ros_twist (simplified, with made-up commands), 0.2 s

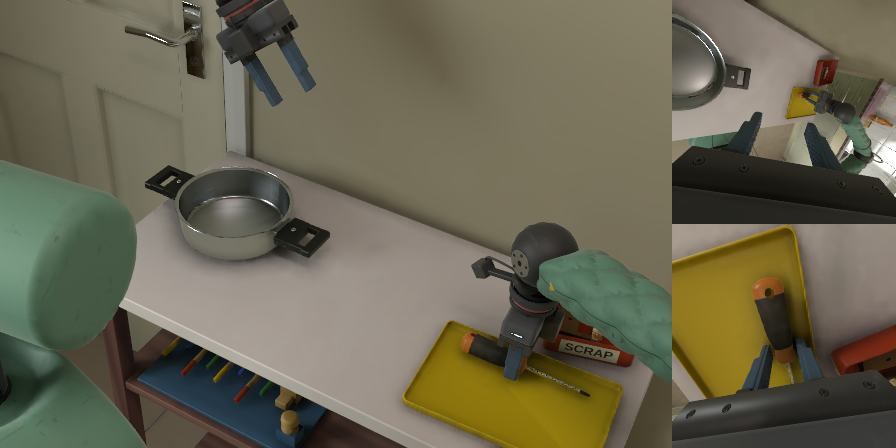R 713 -265 19, 0 1 -100, 100 4 0, 33. L 752 161 316, 2 -60 -80, 4 -80 61, 60. Base. Camera -202 -455 972, 68 38 -62, 51 -86 4

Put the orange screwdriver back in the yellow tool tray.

right_twist: {linear: {x: 0.001, y: 0.003, z: 0.043}, angular: {x: 0.00, y: 0.00, z: 0.00}}
right_gripper: {position: 0.040}
left_twist: {linear: {x: 0.000, y: 0.000, z: 0.000}, angular: {x: 0.00, y: 0.00, z: 0.00}}
left_gripper: {position: 0.060}
cmd_vel: {linear: {x: 0.000, y: 0.000}, angular: {z: 0.00}}
